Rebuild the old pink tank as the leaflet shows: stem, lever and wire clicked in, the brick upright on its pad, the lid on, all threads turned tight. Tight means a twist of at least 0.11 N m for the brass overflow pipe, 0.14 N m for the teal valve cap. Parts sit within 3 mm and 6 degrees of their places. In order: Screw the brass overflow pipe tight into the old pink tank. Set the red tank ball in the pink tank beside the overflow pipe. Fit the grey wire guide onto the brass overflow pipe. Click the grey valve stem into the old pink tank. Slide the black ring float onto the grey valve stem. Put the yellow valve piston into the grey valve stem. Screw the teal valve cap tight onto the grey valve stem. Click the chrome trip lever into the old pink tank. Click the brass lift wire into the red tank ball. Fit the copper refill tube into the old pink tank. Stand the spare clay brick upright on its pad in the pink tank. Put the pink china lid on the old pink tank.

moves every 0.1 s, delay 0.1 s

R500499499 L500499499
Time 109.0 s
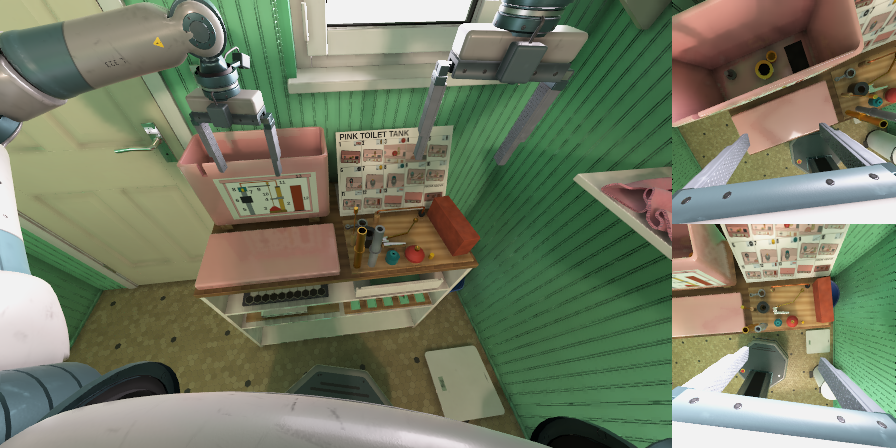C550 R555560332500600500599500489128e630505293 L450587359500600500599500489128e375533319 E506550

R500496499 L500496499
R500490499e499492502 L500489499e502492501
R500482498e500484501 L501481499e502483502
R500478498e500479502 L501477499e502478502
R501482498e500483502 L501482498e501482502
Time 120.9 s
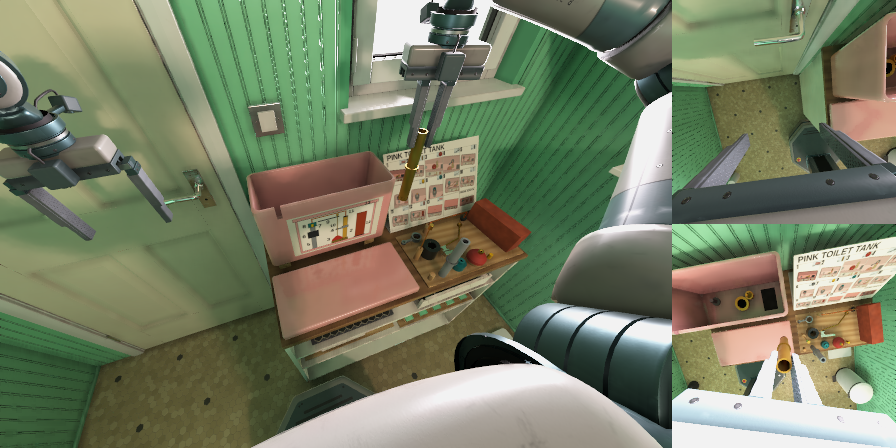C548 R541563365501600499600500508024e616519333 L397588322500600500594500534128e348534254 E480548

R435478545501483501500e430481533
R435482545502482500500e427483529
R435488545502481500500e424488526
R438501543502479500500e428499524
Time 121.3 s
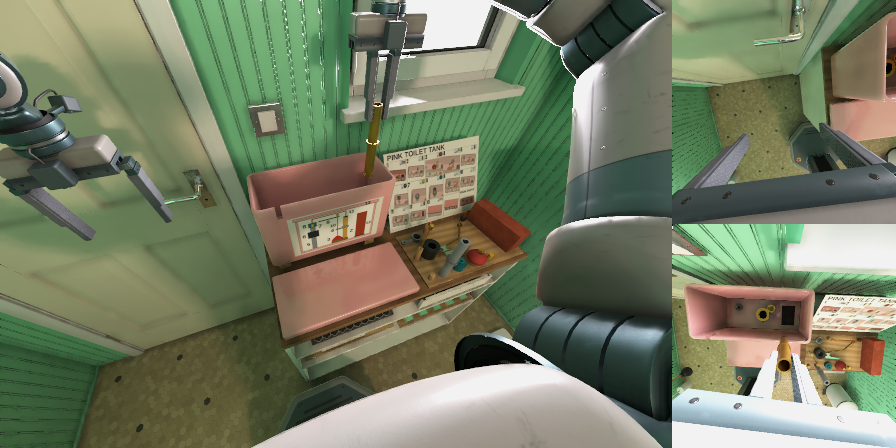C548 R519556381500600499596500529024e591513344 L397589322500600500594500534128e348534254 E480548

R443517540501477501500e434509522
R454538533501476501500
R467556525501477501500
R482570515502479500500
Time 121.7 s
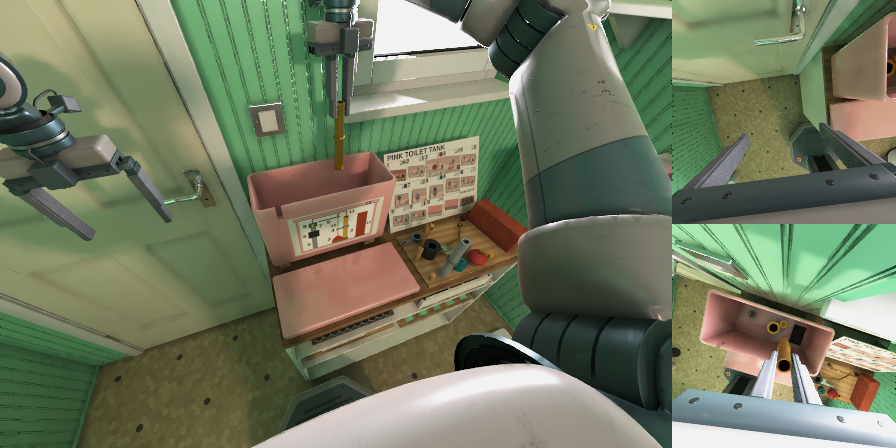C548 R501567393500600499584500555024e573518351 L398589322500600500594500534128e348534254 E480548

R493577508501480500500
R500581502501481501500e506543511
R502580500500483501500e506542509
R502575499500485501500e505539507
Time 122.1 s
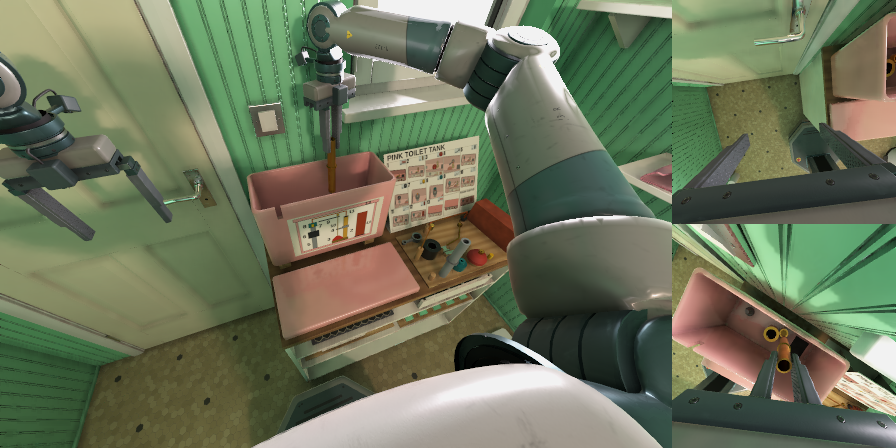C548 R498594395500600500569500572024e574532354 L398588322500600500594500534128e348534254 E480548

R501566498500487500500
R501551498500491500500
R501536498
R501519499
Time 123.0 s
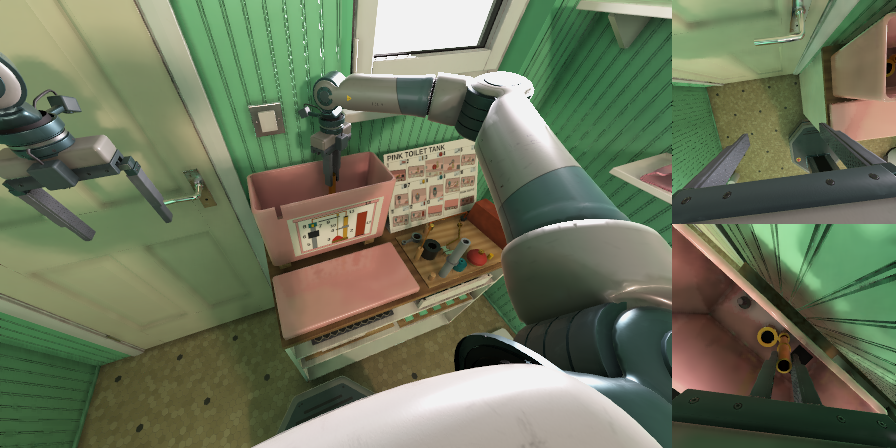C548 R499616395500600500560500580024e575544356 L398589322500600500594500534128e348534254 E480548

hold
R501498499
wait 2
R501500499
R501502499
R501505499501500500500
R501506499
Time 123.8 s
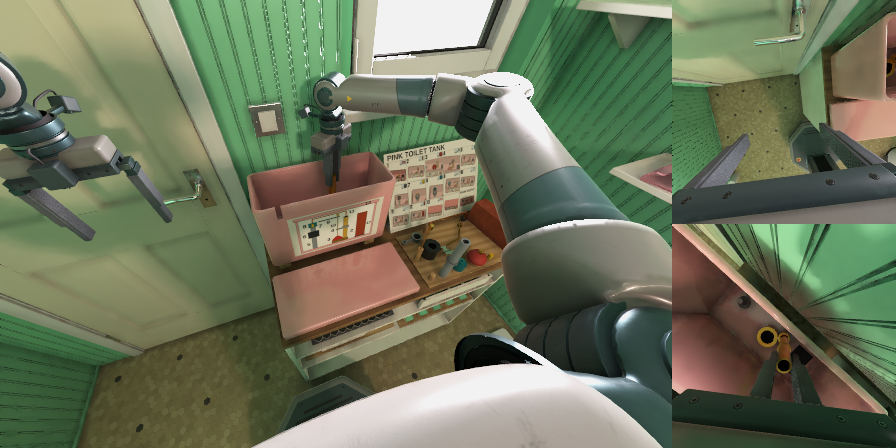C548 R499617395500600500560500580024e575544356 L398589322500600500594500534128e348534254 E480548

R500506499
R500505499
R500505499
R501505499
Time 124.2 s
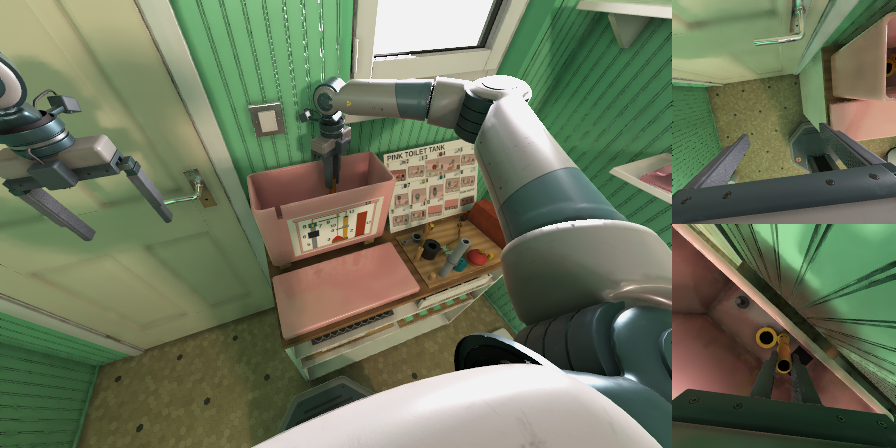C548 R499620395500600500560500580024e575545356 L398589322500600500594500534128e348534254 E480548

R501505499
R501505499
R501505499
R501505499
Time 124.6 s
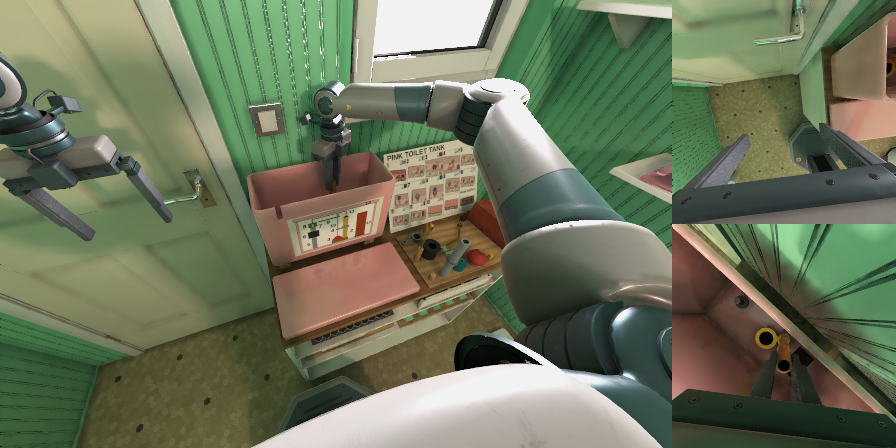C548 R499622395500600500560500580024e575547356 L398589322500600500594500534128e348534254 E480548

R501504499
R501503499
R501498499
hold
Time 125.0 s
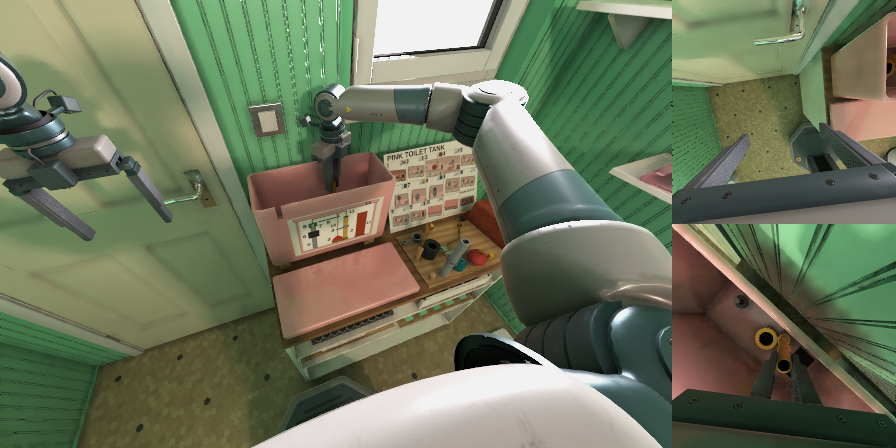C548 R499623395500600500560500580024e575547357 L398589322500600500594500534128e348534254 E480548

hold
hold
hold
hold
R502499499500522500500
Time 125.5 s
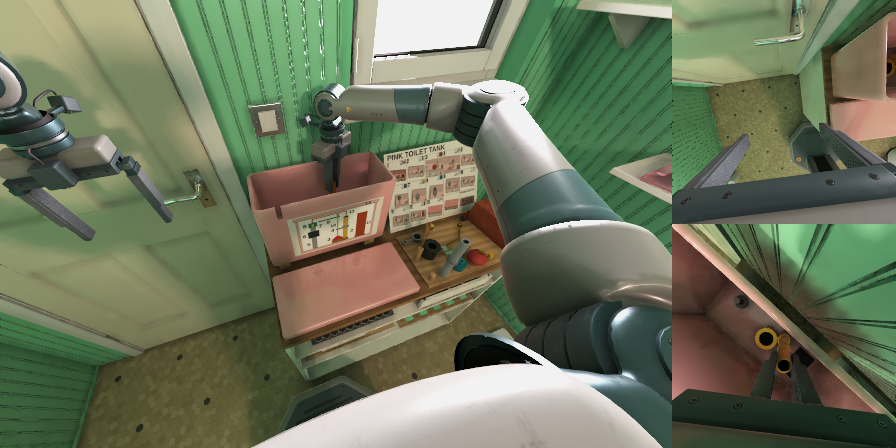C548 R499623395500600500560500580024e575547356 L398589322500600500594500534128e348534254 E480548

R502499499500545500500
R502499499500563500500
R502499500500567500500
R502499500500568500500e497497500
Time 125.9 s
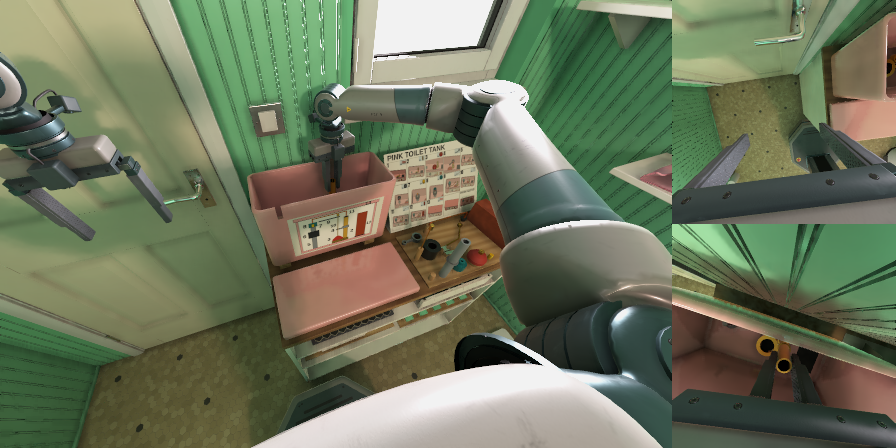C548 R499623395500600500595500531024e575547356 L398589322500600500594500534128e348534254 E480548

R502499500501568500500
R502499500501569500500
R502499500501569500500
R502499500501569500500e497497500
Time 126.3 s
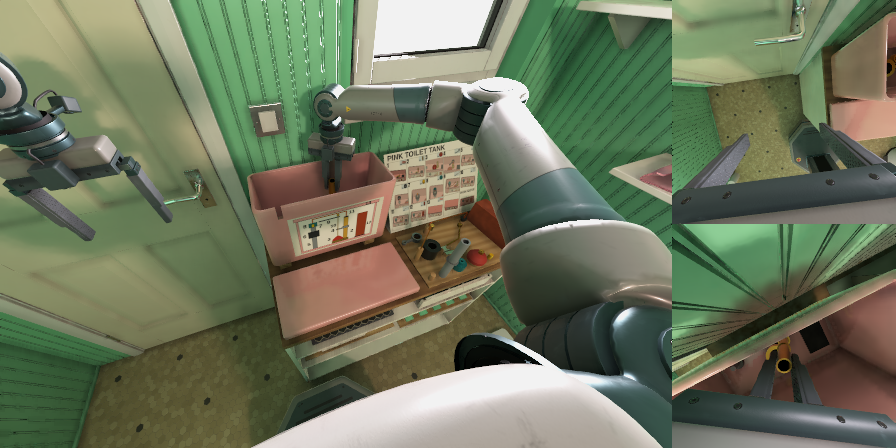C548 R499623395500600500588500452024e575546357 L398589322500600500594500534128e348534254 E480548

R502499499501569500500
R502500499501569500500
R502500499501568500500
R502500499500568500500e497496500
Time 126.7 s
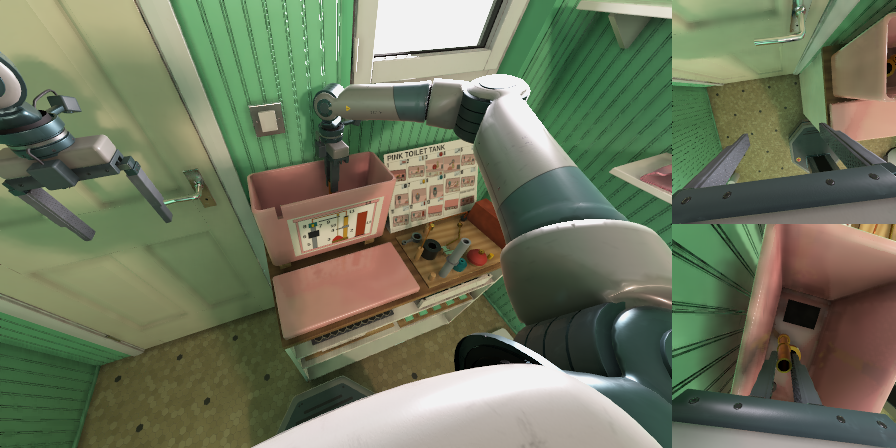C548 R499623395500600500525500403024e574545356 L398589322500600500594500534128e348534254 E480548

R503500499500565500500
R503500499500547500500
R502500499500526500510
R502500499500508500500
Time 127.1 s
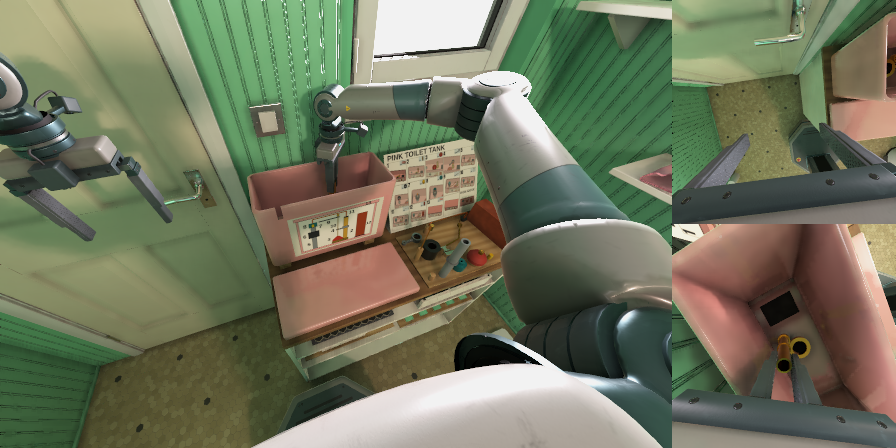C548 R499623395500600500466500406034e574543356 L398589322500600500594500534128e348534254 E480548

R501500499500497500500
R501499499500476500500
R500499499500455500500
R501499499500439500500
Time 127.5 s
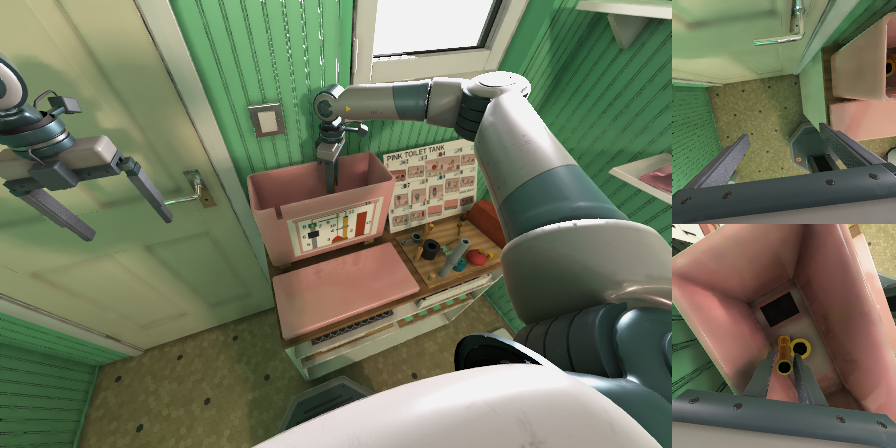C548 R499623395500600500487500401034e574544356 L398589322500600500594500534128e348534254 E480548

R501500499500433500500
R501499499501432500500e497503501
R501499499501432500500
R501499499500432500500
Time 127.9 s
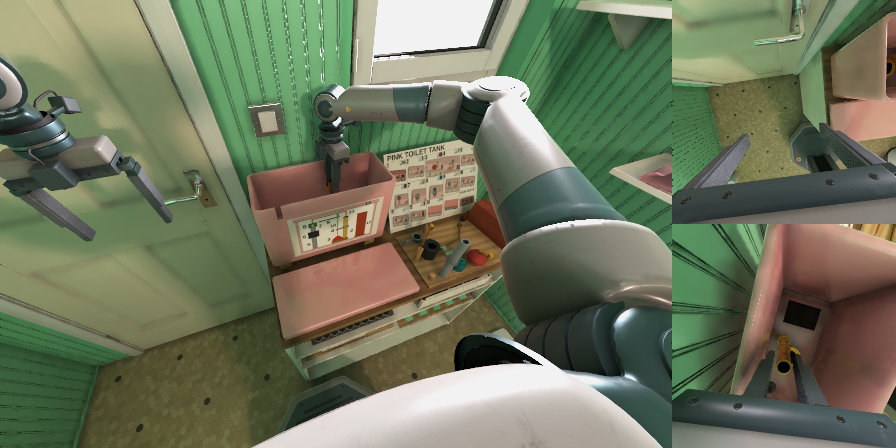C548 R499623395500600501562500422034e574545356 L398589322500600500594500534128e348534254 E480548

R501499499500432500500
R501499499500432500500
R500499499500432500500e496502501
R500499499500432500500
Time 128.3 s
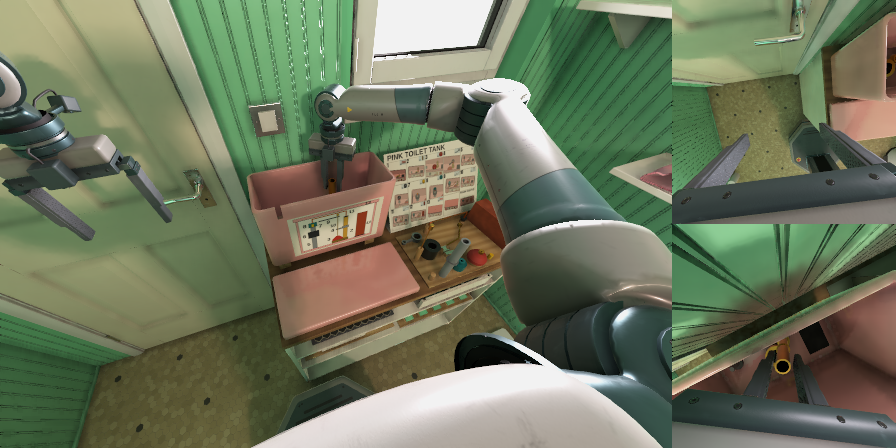C548 R499623395500600500600500492034e575546356 L398588322500600500594500534128e348534254 E480548

R500499499500432499500
R500499499500432500500
R501499499500435500500
R501499499501454500500
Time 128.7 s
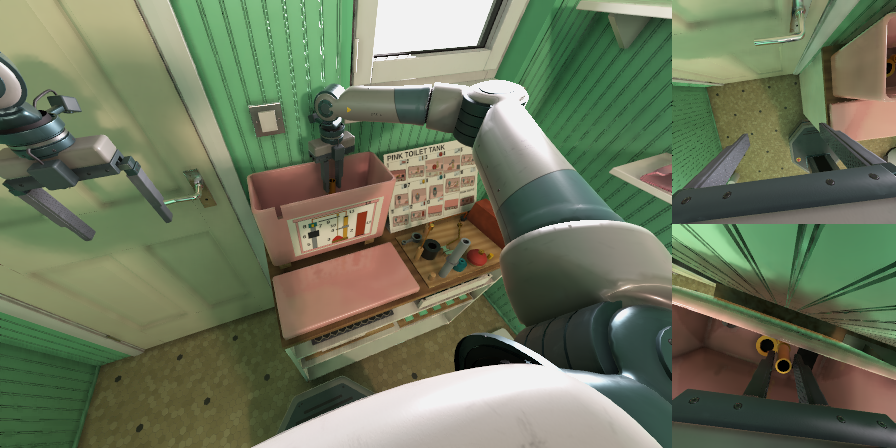C548 R499623395500600500575500567034e575547357 L398589322500600500594500534128e348534254 E480548

R501499499501475500466
hold
R501499499500503500500
R501499500500524500500
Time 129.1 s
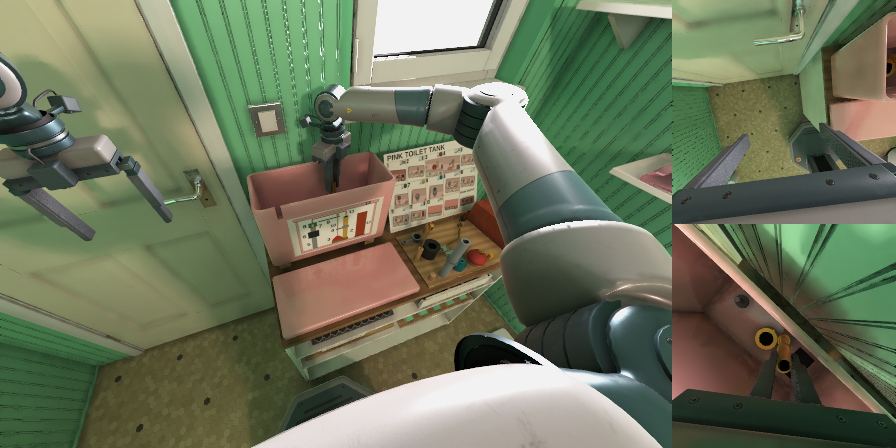C548 R499623395499600500558500581024e575548357 L398589322500600500594500534128e348534254 E480548

R501499500500546500500e494496501
R501499500500561500500
R501499500500567500500
R502499500500569500500
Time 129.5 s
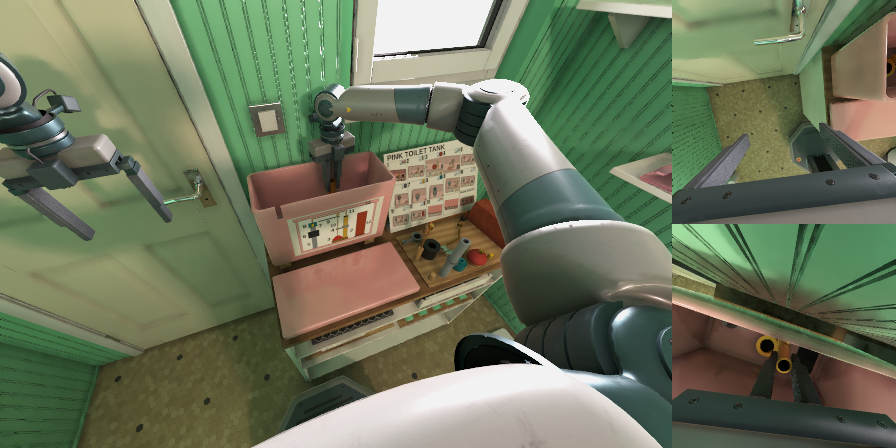C548 R499623395500600501595500532024e575546357 L398588322500600500594500534128e348534254 E480548

R502499500500569500500
R502499500500569500500
R502499500500569500500e497497500
R502499500500570500500
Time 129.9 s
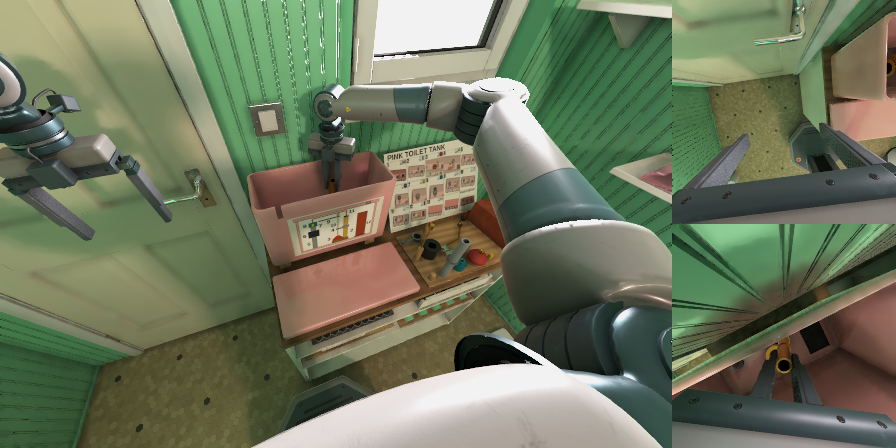C548 R499623395500600501593500462024e575546357 L398588322500600500594500534128e348534254 E480548

R502499500500570500500
R502499500500569500500
R503499500500569501500e498495500
R503499499500569501500
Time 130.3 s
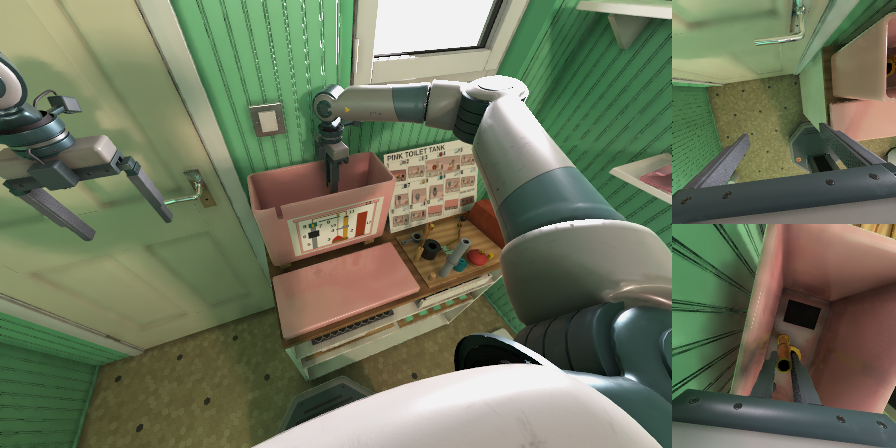C548 R498623395501600500526500403024e574545357 L398589322500600500594500534128e348534254 E480548

R503499499500566500500
R503499499500547500500
hold
hold
